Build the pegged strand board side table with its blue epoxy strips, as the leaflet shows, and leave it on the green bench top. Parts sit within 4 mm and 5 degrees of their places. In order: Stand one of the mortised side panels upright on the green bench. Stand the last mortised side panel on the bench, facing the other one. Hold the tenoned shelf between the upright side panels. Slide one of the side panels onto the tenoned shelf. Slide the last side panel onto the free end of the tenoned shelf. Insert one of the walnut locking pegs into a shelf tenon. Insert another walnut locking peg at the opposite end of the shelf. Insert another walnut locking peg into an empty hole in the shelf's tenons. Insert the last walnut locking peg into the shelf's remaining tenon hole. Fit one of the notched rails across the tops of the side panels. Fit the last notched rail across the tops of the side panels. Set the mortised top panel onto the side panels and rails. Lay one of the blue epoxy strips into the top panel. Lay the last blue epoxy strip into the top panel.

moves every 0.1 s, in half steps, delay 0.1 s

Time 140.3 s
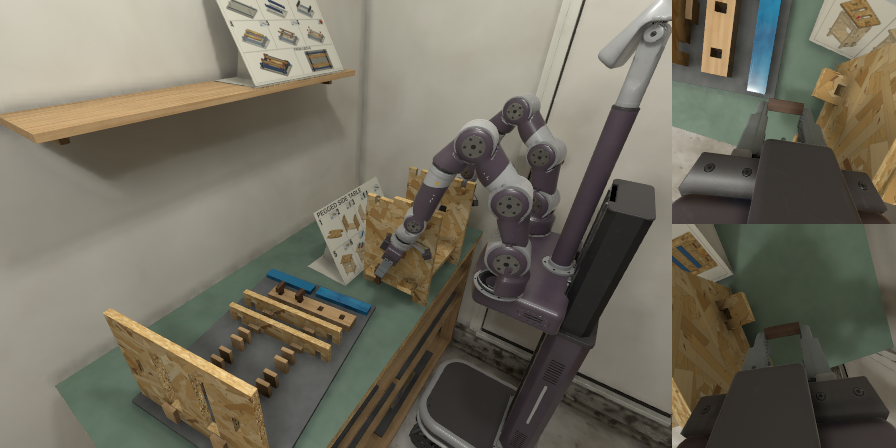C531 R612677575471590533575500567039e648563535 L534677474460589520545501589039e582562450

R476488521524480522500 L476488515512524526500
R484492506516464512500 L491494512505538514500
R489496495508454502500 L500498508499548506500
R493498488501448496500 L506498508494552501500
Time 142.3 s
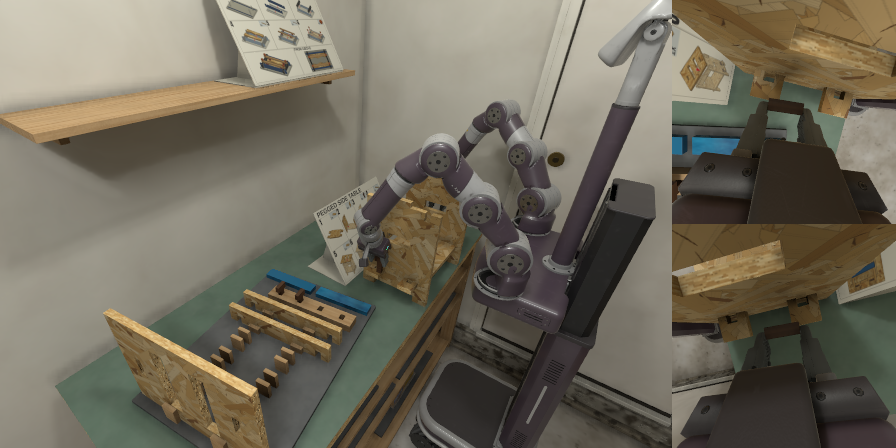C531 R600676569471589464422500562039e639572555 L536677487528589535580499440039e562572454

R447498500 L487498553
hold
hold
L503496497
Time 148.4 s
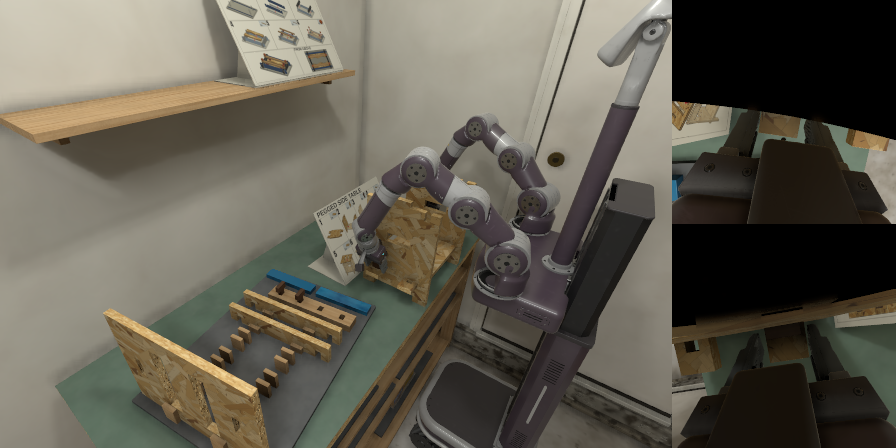C531 R590691567472589463421500561056e631582559 L537692496528590535579499438056e556581460

R525452526500504500500 L481450469502494500500
R523456524500512502500 L485456470502486499500
R521466517499524504500 L488466474504474499500
R521476515499536506500 L489474477506462499500
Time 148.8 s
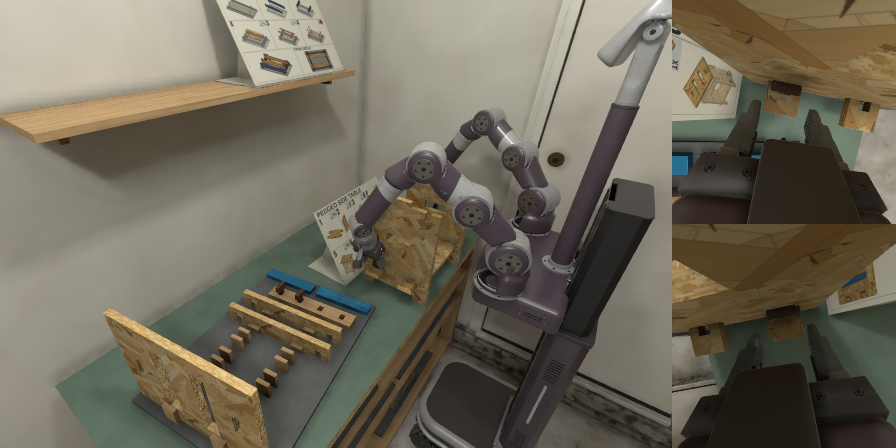C531 R594683572470589465424500565056e636577558 L533683491526589537582500442056e558576455

R522480511497544505500 L493480476508454500500
R520482511496548507500 L496482474509450498500
R520482509496550507500 L496482474509448498500
R522482509496550507500 L496482474509450498500
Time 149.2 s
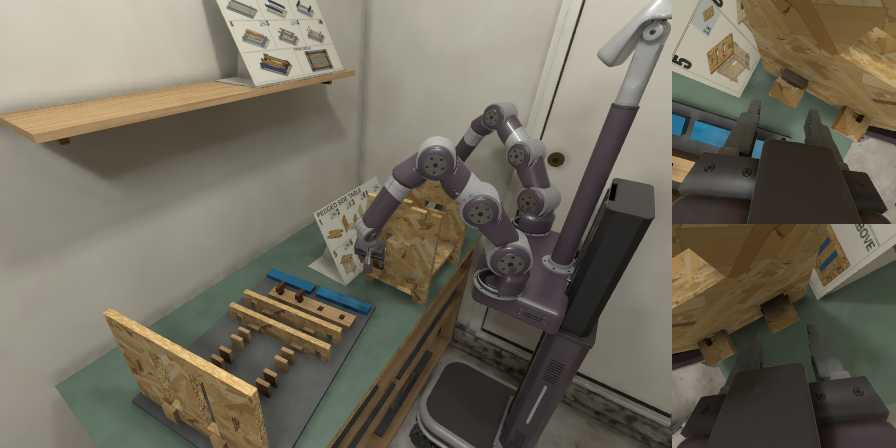C531 R599678576454586476451498587056e645571556 L531678486510586550597502476056e563570447

R522482511497548505500 L494482474508450500500
R522484511497548505500 L494482474508450500500
R522484511496548507500 L496482474509450498500
R522484511496546507500 L496482474509452498500
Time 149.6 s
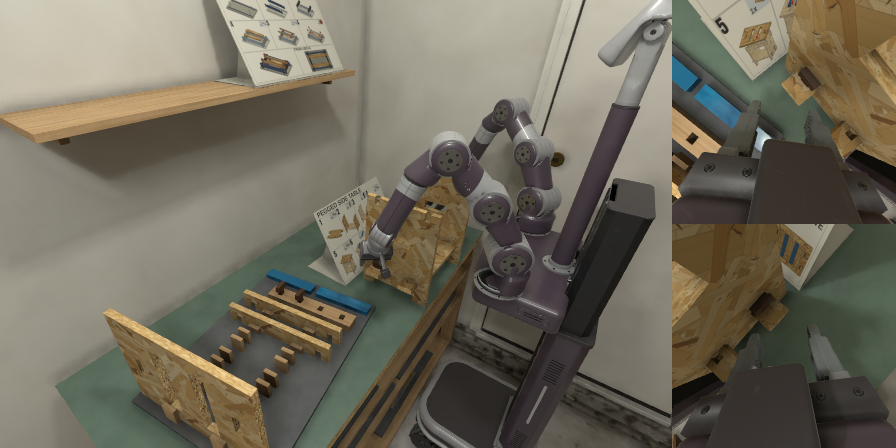C531 R603675578444583493486499599056e651567551 L530675481491583555599502514056e568565442

R515490508499528504500 L498488483506472499500
L499496494502490500500
R500498500
hold
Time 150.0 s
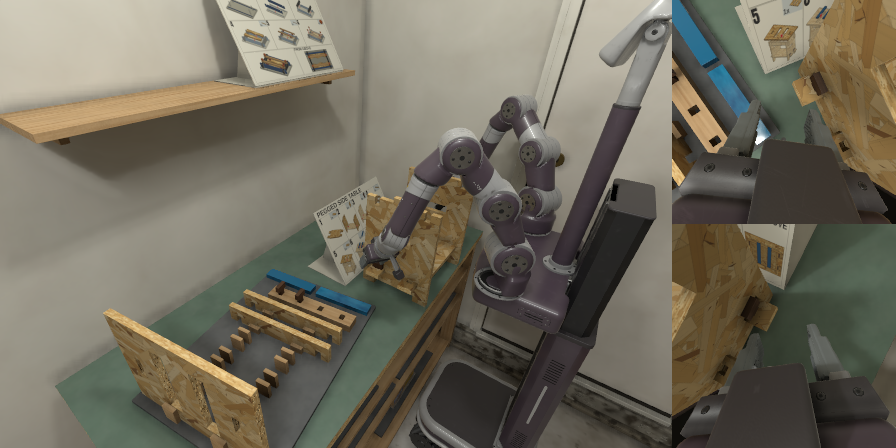C531 R606673580442581502503500600056e653565549 L529673478481581556595500532056e570564441

hold
hold
R503498497
hold
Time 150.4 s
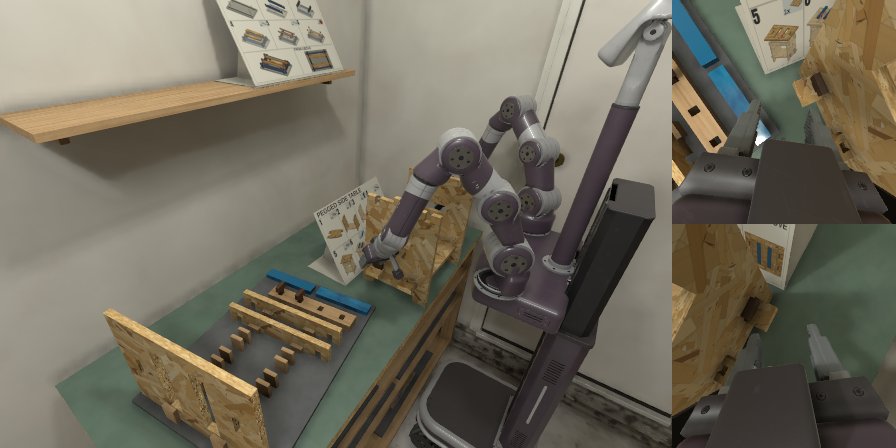C531 R606673580442581502503500600056e653565549 L529673478481581556595501532056e570564441

R500498498
hold
hold
hold
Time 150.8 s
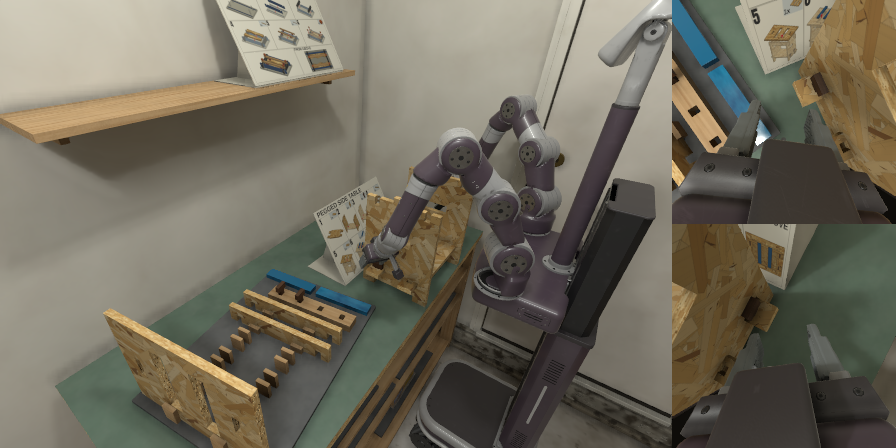C531 R606673580442581502503500600056e653565549 L529673478481581555595501531056e570564441

B497500500
B488502500
B475504500
B462505500
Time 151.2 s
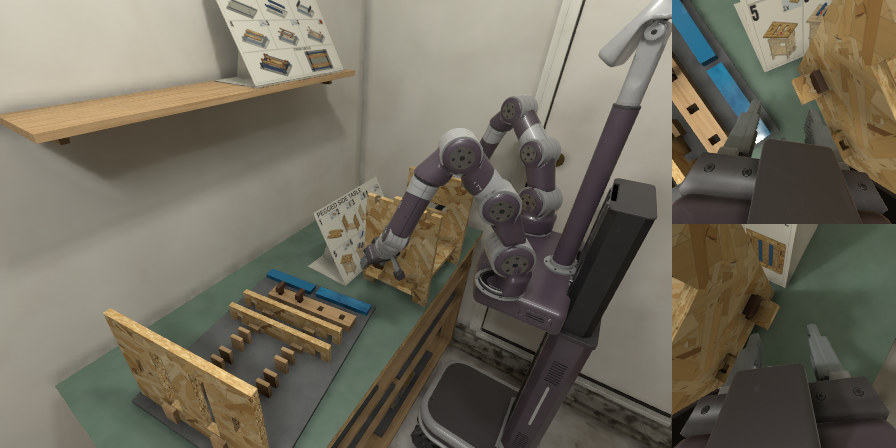C531 R608673577442581501503500600056e657565545 L532673475481581555595500531056e574564438

B451506500
B443508500
B439509500
B438509500
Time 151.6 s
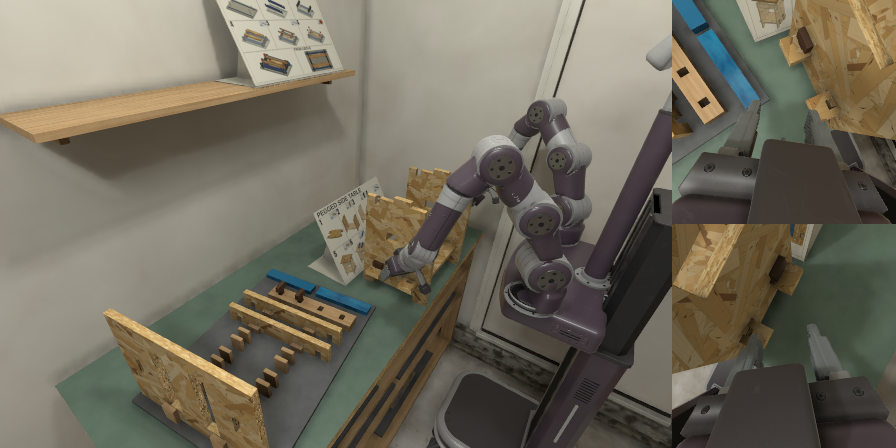C531 R626673559442581502503500600056e673565529 L549673458481581556595501532056e591564421

B439509500
B442508500
B448507500
B458506500
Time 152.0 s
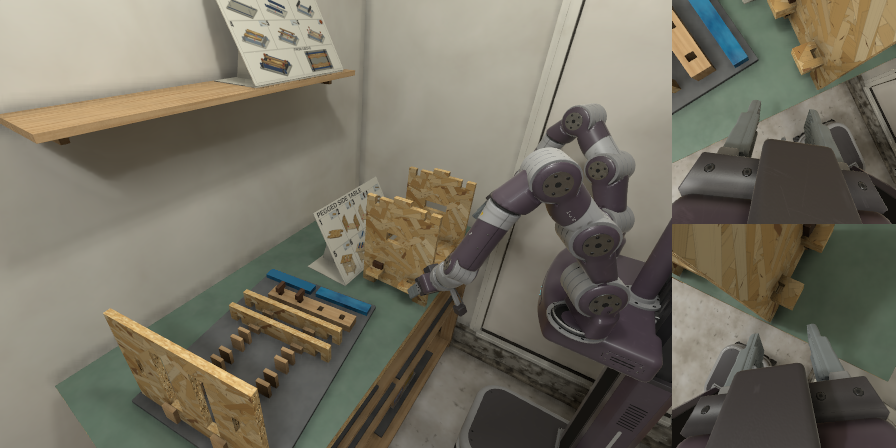C531 R644673541442581502503500600056e691565511 L567673440481581556595501531056e608564403

B470504500
B484502500
B495503500
B500509500
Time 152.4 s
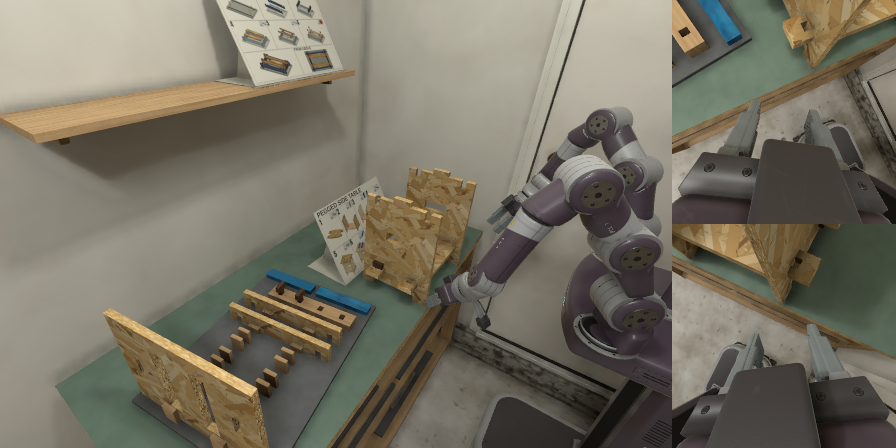C531 R650673535441581502503500600056e696565505 L573673433481581556595501532056e614564397

B501520500
B501532500
B500543500
B499551500
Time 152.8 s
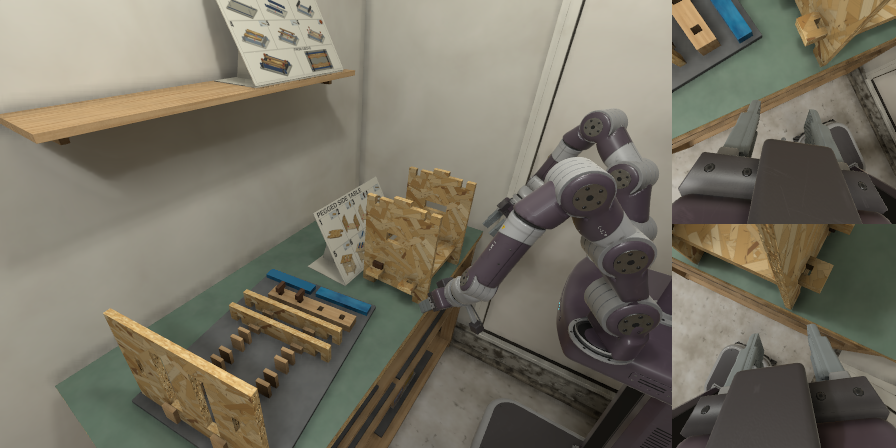C531 R642673526442581502503500600056e689565495 L565673424481581555595501532056e606564387

B500559500
B500564500
B500566500
B500567500
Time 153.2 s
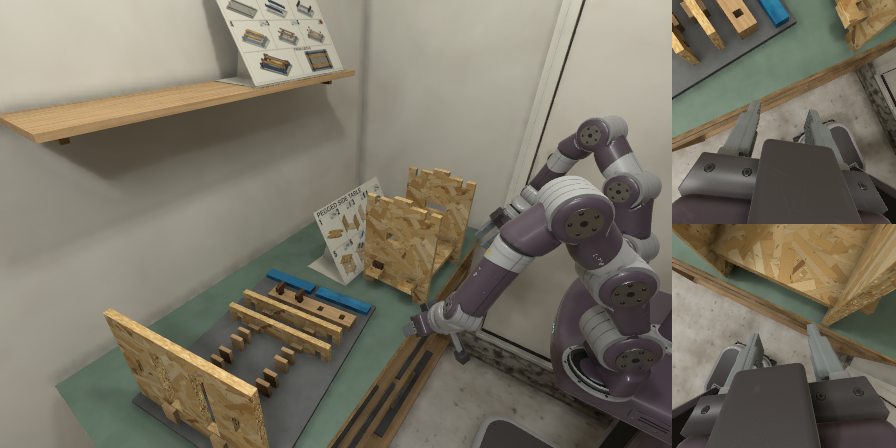C531 R626673505442581502503500600056e673565474 L549673403481581555595501531056e590564366

B500566500
B500563500
B500557500
B500550500
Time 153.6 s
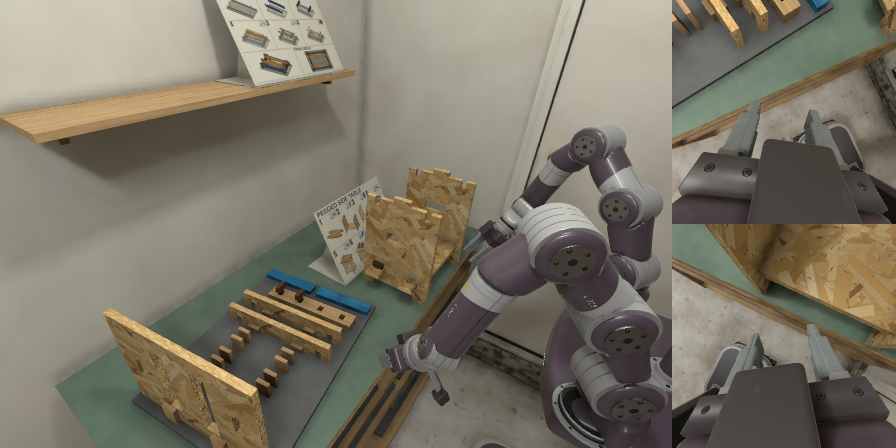C531 R609673483442581502503500600056e657565453 L532673381481581556595500531056e574564345

B500540500
L505496503 B500530500
B500519500
hold
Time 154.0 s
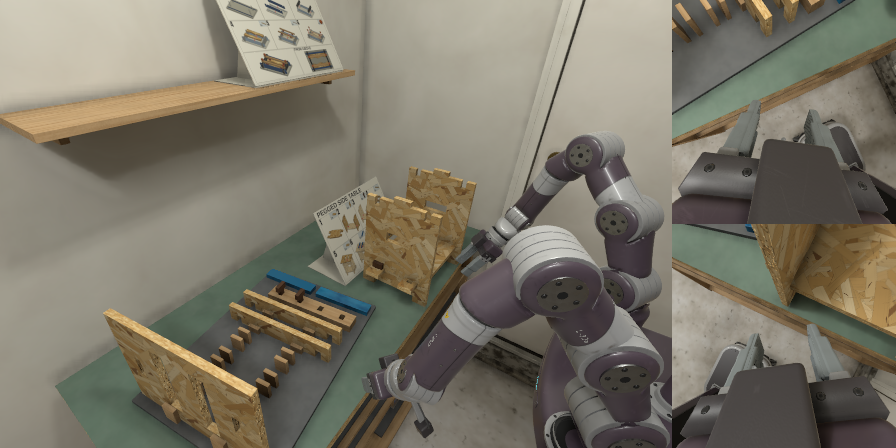C531 R601673472442581502503500600056e648565442 L524673370481581556595500531056e566564334

hold
hold
R491502479500524500506 L506500501500478500506 B500501500
R476504453500546500500 L507504498502456500500
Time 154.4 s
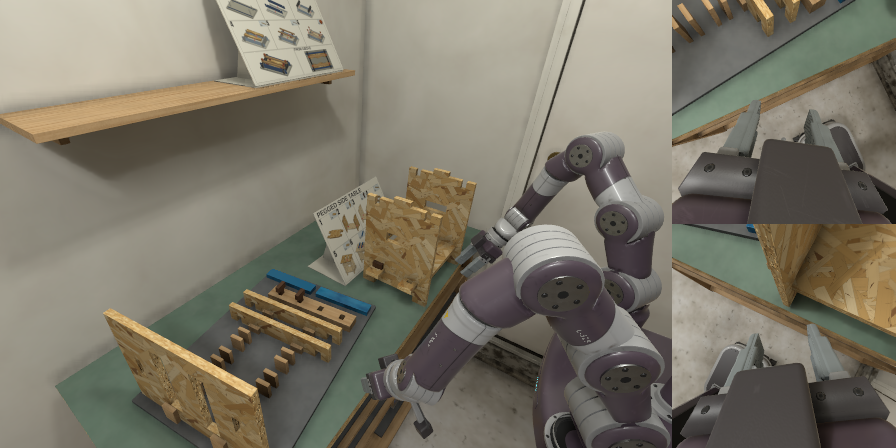C531 R600673471442581505509500600062e647565439 L524673371478581554593501537061e567564334

R475506441502556500500 L512504495502446499500
R480506446502554500500 L513504497500448498500
R488508456499550498500 L514504501500452500500
R489508460497546497500 L512504501500454500500
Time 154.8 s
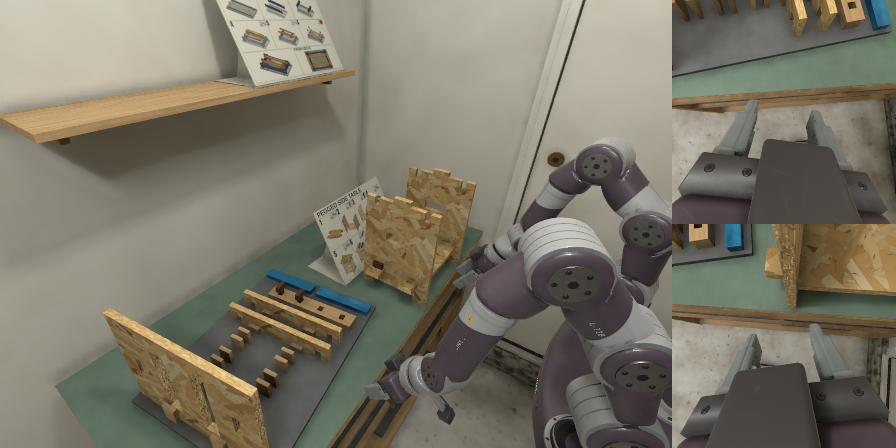C531 R595675459449581528546499589062e644565424 L526674370459581543573500569062e573563338

R496508464491536487500e489500460 L515504499497458497500
R511508472480518473500e479484493 L519506498494462490500e520498513
R517506479468504462500 L524508502488472481500
R520504484465502457500 L530512503478488470500
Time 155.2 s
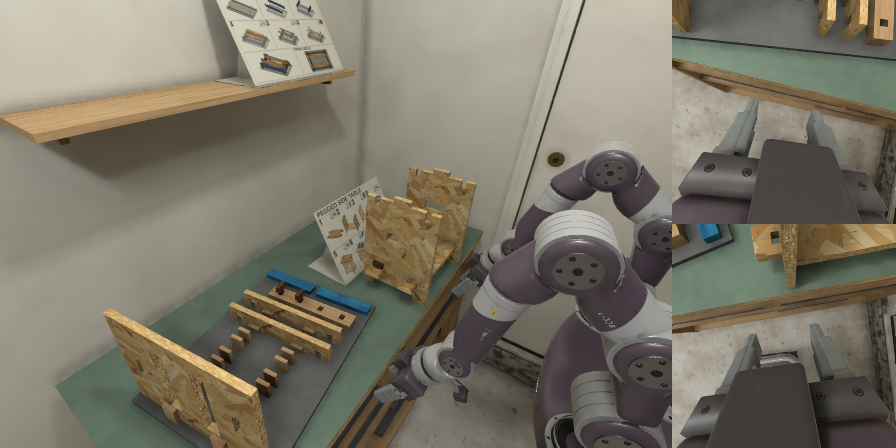C531 R596677453469592523560500580062e641563420 L529676370455585526552501586062e578562343

R514504477470502460500 L537514507476500461500
R500504465480500473500 L536510504477504459500
R485506451488500483500 L537510501478506464500
R469512431492500490500 L552514506480512473500
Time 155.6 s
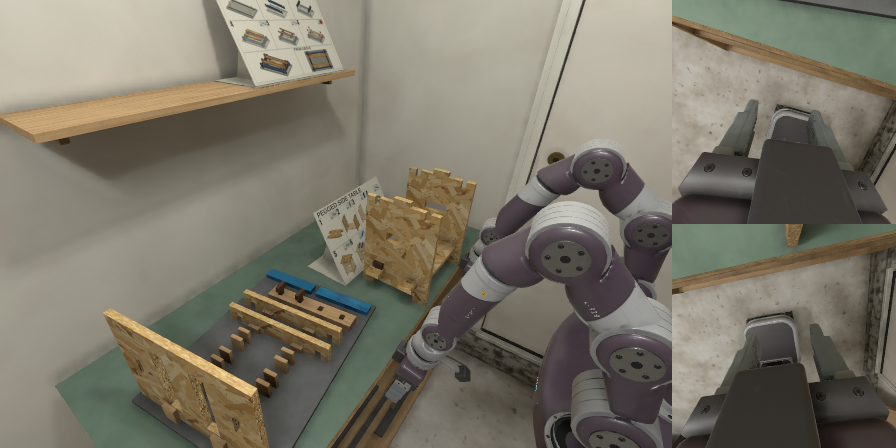C531 R596678446490599508560500580062e635564421 L537679371481598511553501585062e577562347

R455514415 L563518513486518480500
R449516405 L545512511493512488500
R449514412 L518504502499504496500
R466510443 L502500499
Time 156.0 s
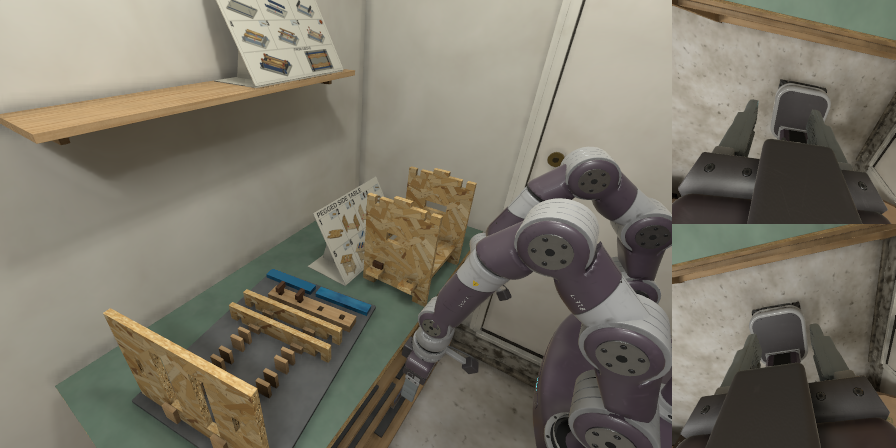C531 R586682427492600507560499580062e627567413 L545682373491599506560501580062e577563351

hold
R500500498
R504498501500500502500
hold
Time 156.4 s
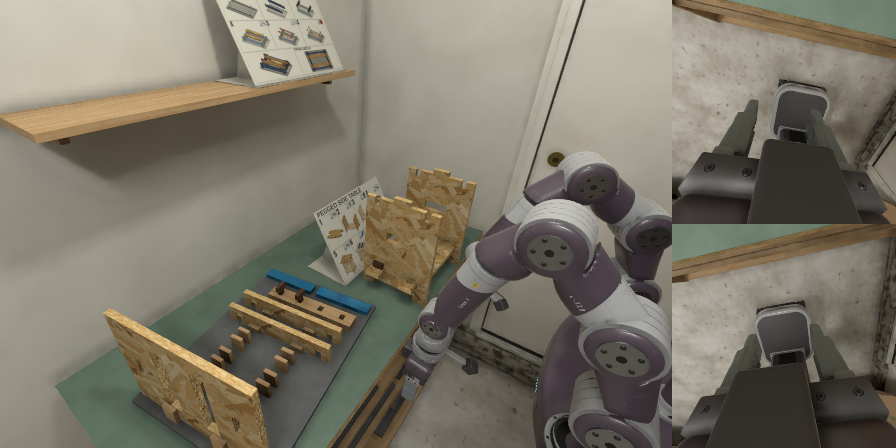C531 R584682425492599506560500580062e626567412 L545682373492599506560500580062e577563351

hold
hold
hold
R501500502 L502498500
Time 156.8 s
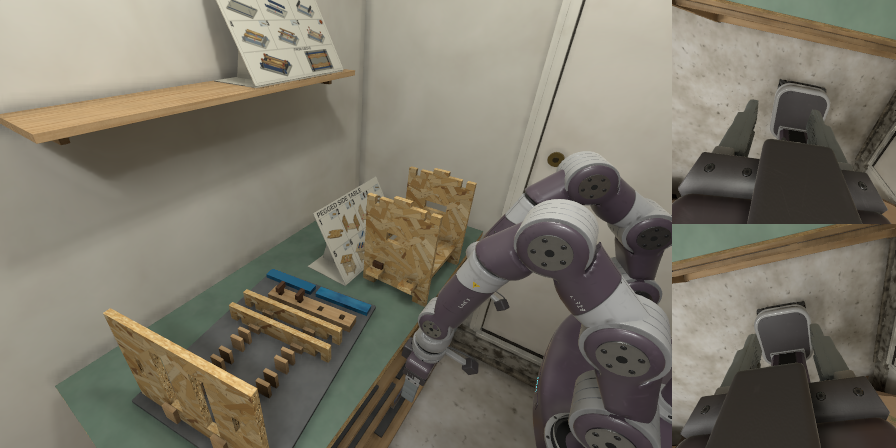C531 R584682425492599506560500580062e626567412 L545682373492599506560500580062e577563351

L501498502
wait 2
L502500499
hold
B503500500
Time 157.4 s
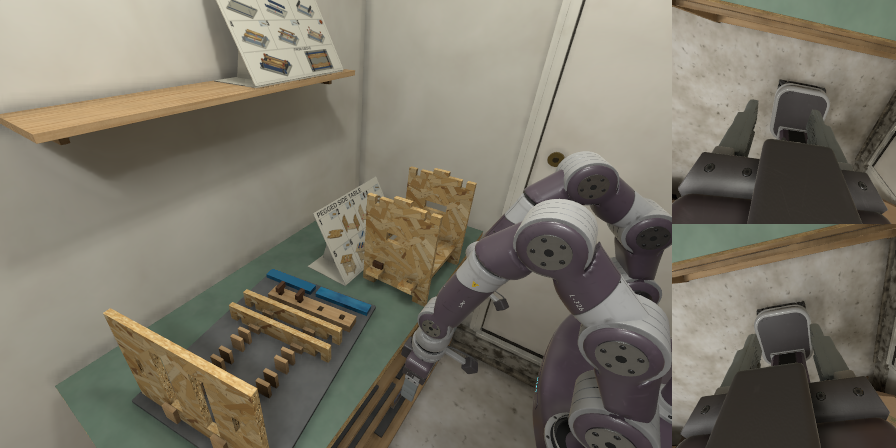C531 R584682425492599506560500580062e626568412 L545682374491599506560500580062e577563351

B511500500
B523500500
L497500503 B536499500
B547499500
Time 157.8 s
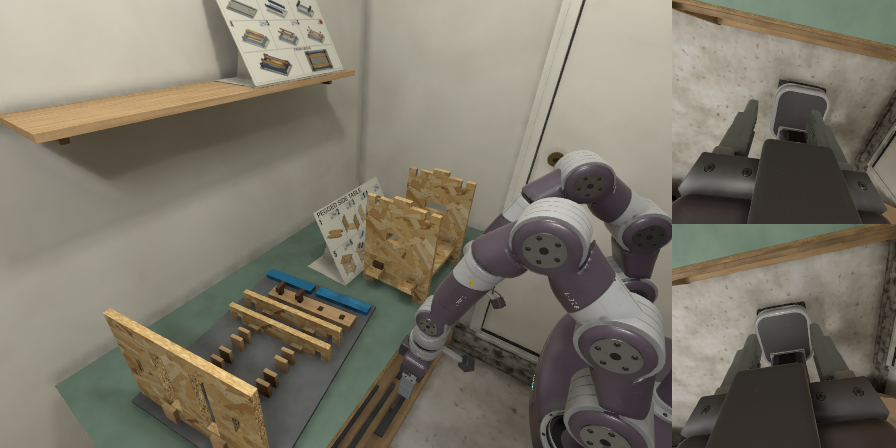C531 R580682428491599507560500580062e619568417 L541681377491599506560500580062e570563356

B554500501
B560500501
B562500500
B563500500
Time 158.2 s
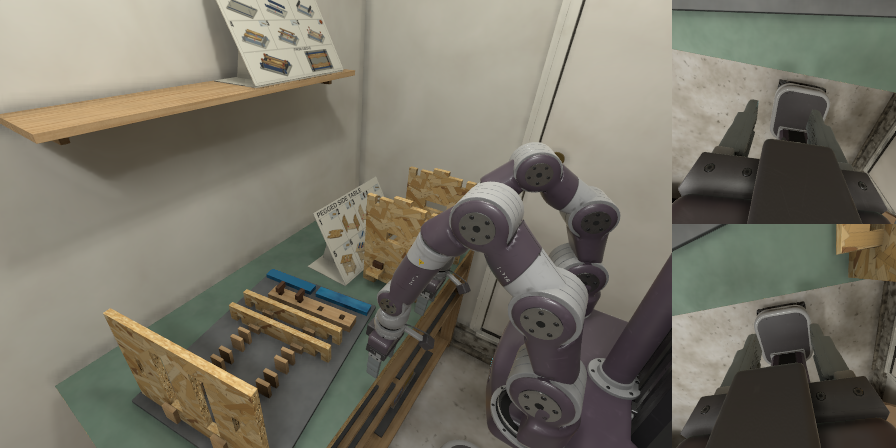C531 R560682443491599506560500580062e599568432 L521682392491599506560500580062e550563371

B561500500
B555500501
B548500501
B538500500
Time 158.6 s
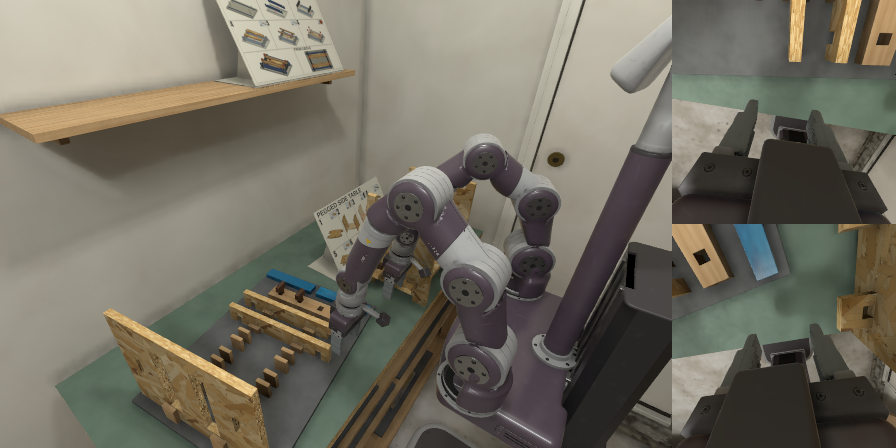C531 R540683459492599506560500580062e580567447 L501682407492599506560500580062e531563385

B528500500
B515500500
hold
hold
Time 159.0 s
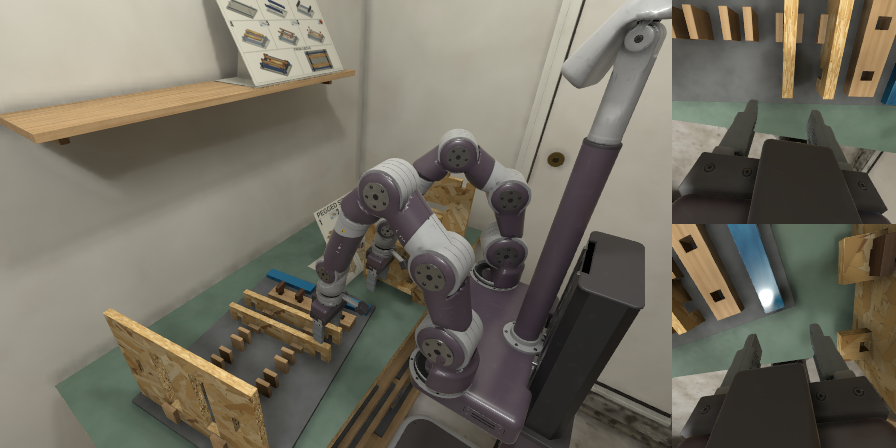C531 R532682465492599506560500580062e574567451 L493682413492599506560500580062e525563390

hold
hold
hold
hold
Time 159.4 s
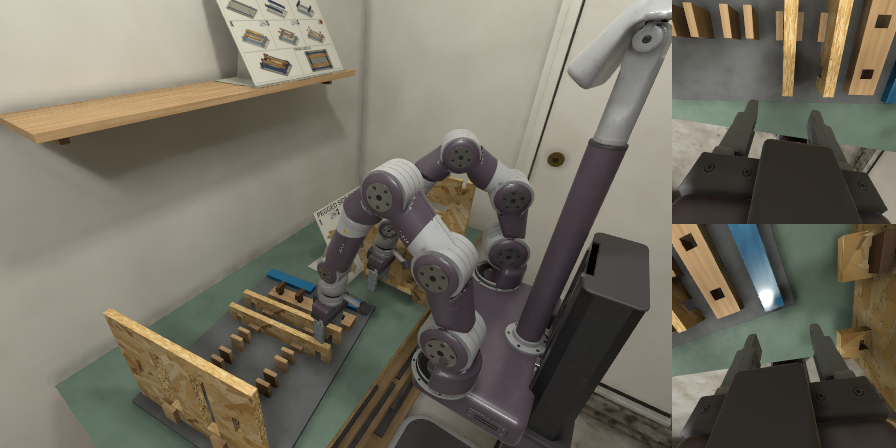C531 R532682464491599506560500580062e574568451 L493682413491599506560500580062e525563390

hold
hold
R461498499504496507500
R418500499509494514500
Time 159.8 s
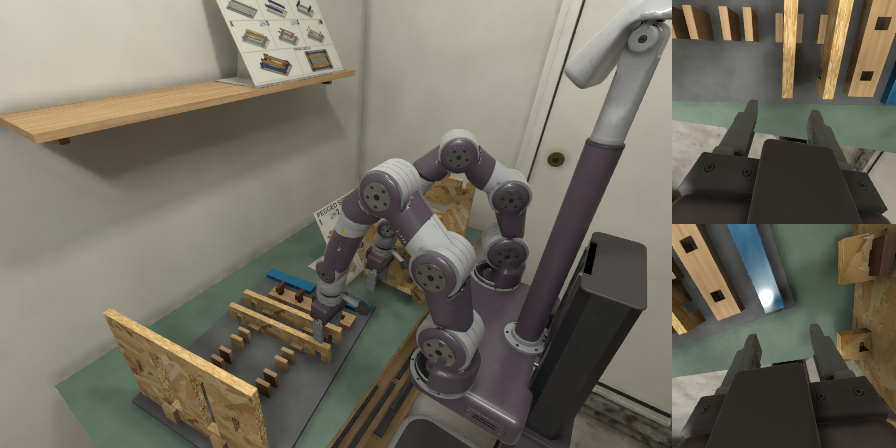C531 R531682464491599506560500580062e573568451 L493682413491599506560500580062e525563390

R400500497510492517500
R400498497510492517500
R402496497512492519500
R402496497512492519500
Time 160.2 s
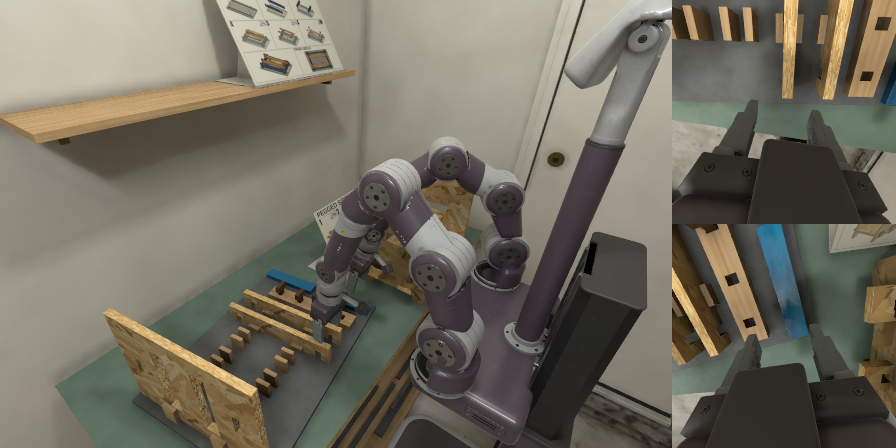C531 R510682464480597513555500584062e565574449 L493682413491599506560500580062e525563390

R402496497510492519500
R400496497510492519500
R400496497512490519500
R408494497512492519500
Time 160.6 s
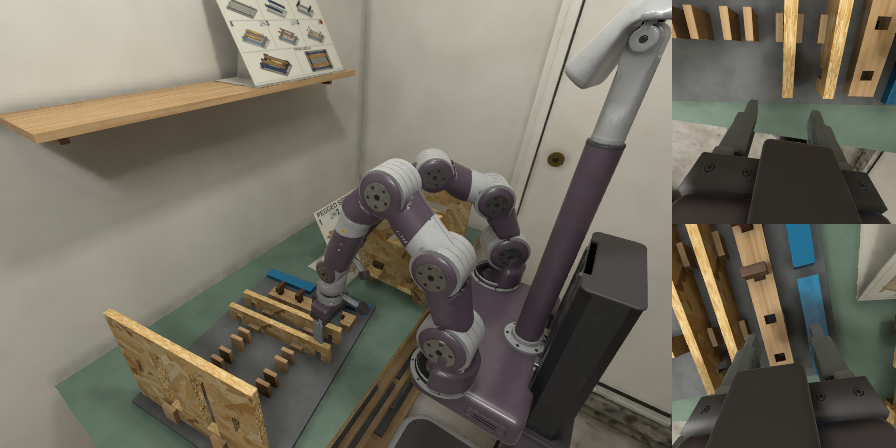C531 R492682463469593518550500586062e558579447 L493682413491599506560500580062e525563390

R443494499
R480496499502498507500
hold
hold
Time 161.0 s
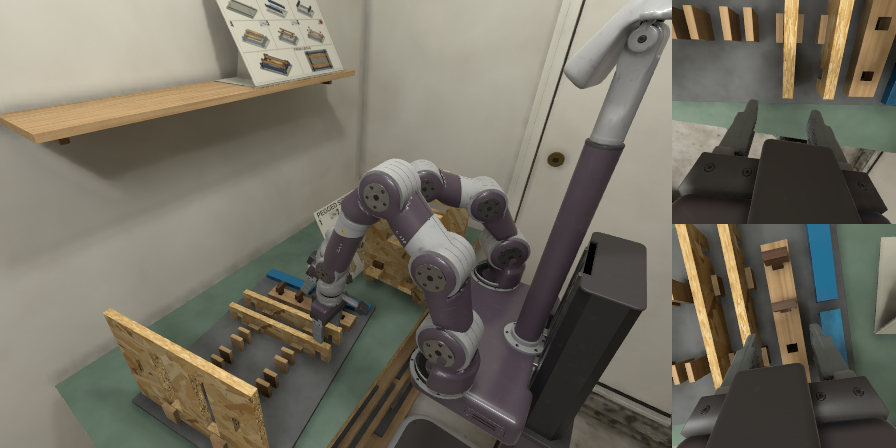C531 R479682463460589521547500588062e554585446 L493682413491599506560500580062e525563390

hold
hold
R490520508
R480544516
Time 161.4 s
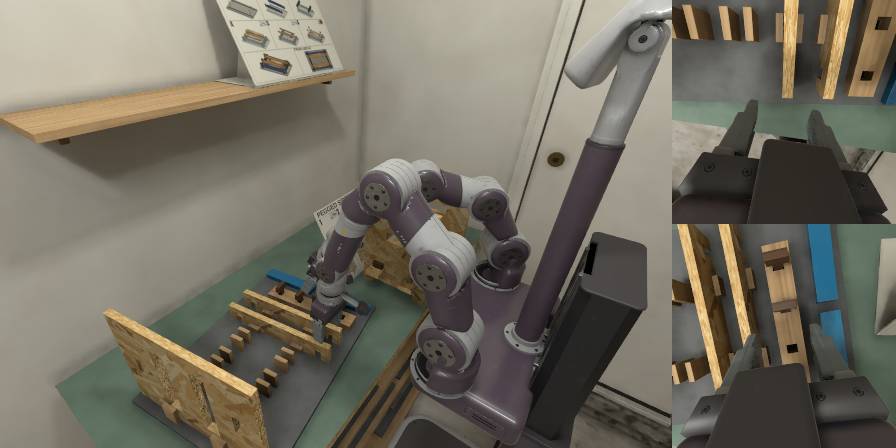C531 R478683463460589522547500588062e553586446 L493682413491599506560500580062e525563390

R477556519
R477552517
R482542514
R487534511
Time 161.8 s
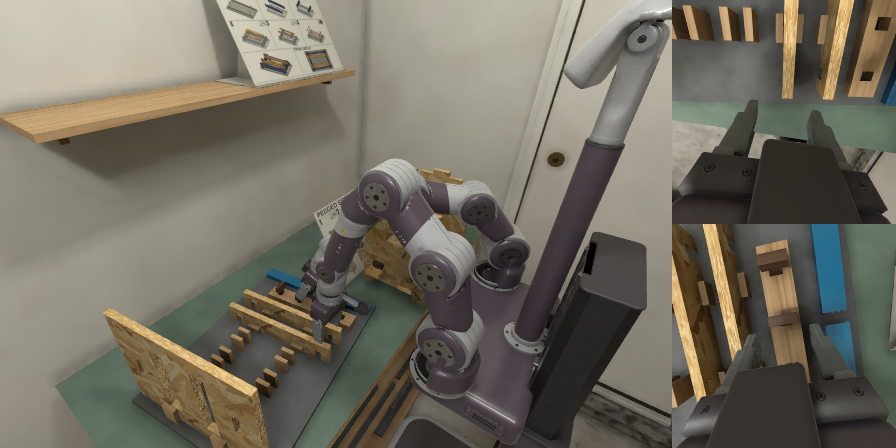C531 R473694467460589521547500588062e547596449 L493682413491599506560500580062e525563390

R492526508
R493522504
R495512503
hold
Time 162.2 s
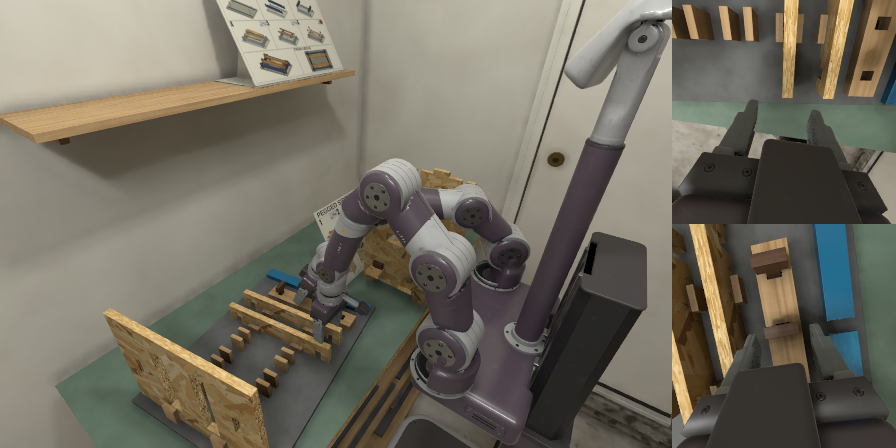C531 R471699468460589522547500588062e544601450 L493682413491599506560500580062e525563390

L502498500
hold
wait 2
R502498500498500500460
R502498500498500500460
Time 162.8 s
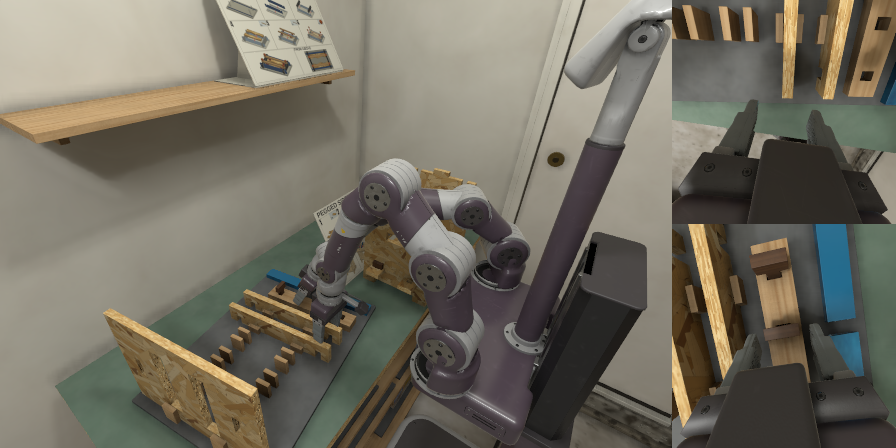C531 R471699468460589521547500588062e544601450 L493682413491599506560500580062e525563390

R504498499500500500460
R504498499500500500490
R502498499500500500490
R502498500500500500490
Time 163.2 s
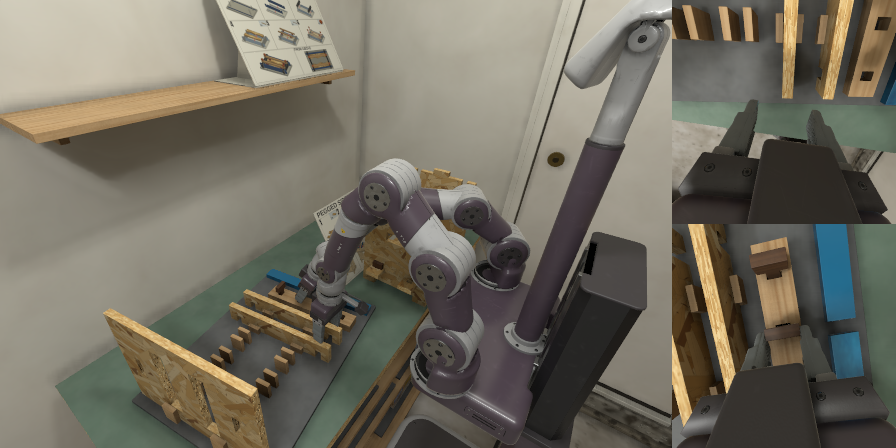C531 R471699468460589521547500588039e544601450 L493682413491599506560500580062e525563390

hold
hold
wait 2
R502480499
R502464499
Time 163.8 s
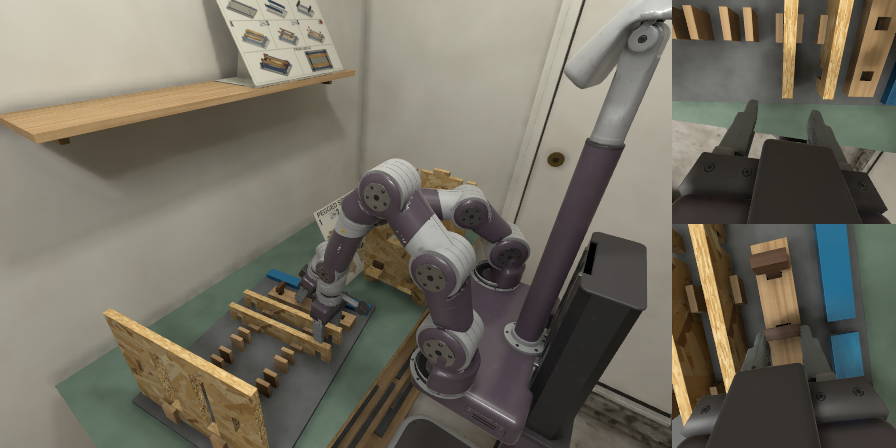C531 R471698468460589521547500588039e545600450 L493682413491599506560500580062e525563390

R504456499
R509452496
R532446485
R559444475499500498500
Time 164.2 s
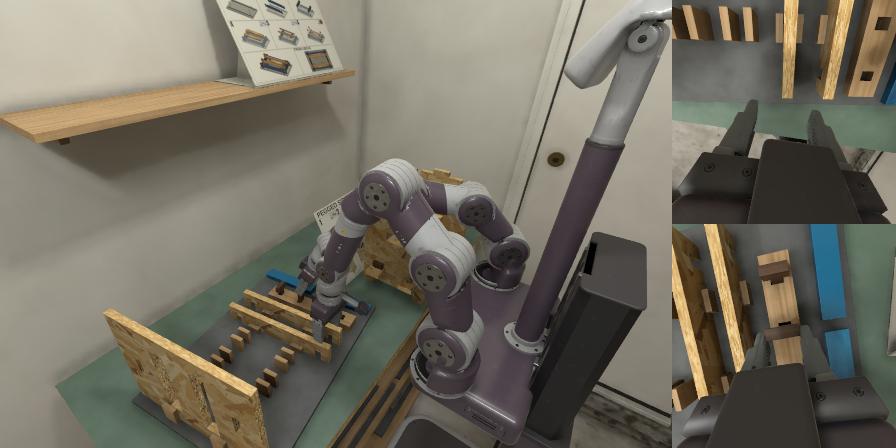C531 R474688467460589521547500588039e549591449 L493682413492599506560500580062e525563390

R581454478498504493500
R594474485493506488500 L501498506
R602490494490508483500 L482498539502498507500
R607498499488508481500 L463498576507494512500
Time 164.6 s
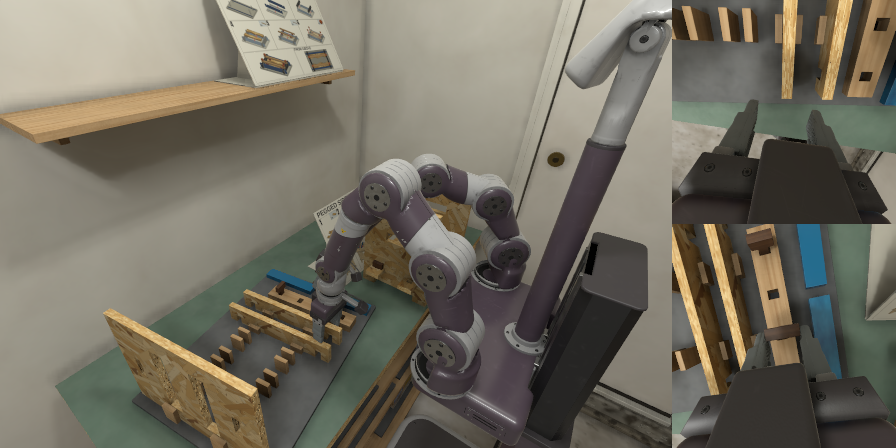C531 R492682463466592518550501587039e559579448 L491682416490599507559501580062e524564392

R609500501488508481500 L455496594509492514500
R609500499488510481500 L455496594509492514500
R612500498488510481500 L455494594511494515500
R610500497488510481500 L455494594511494515500
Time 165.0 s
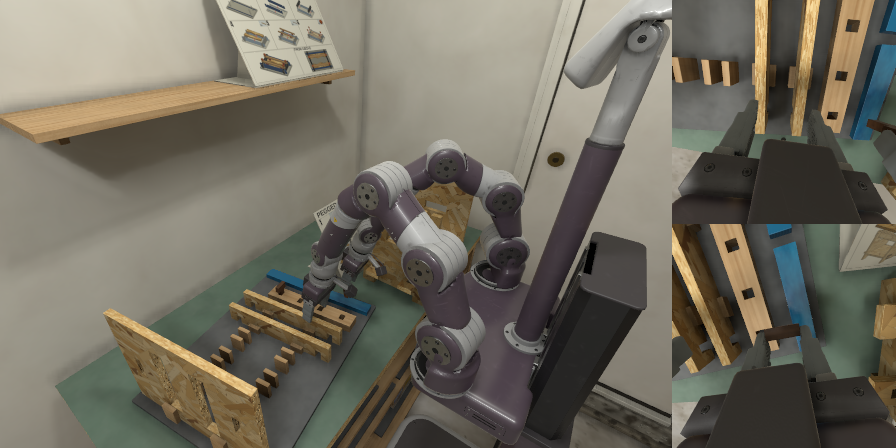C531 R515682464479597512555501583039e568571449 L481681436480597512555501583062e522569401

R610498497488510481500 L452496596510492517500
R601498498490508481500 L452496596510492517500
R566500499 L453494594511494515500
R525500498497502495500 L453494594513494515500
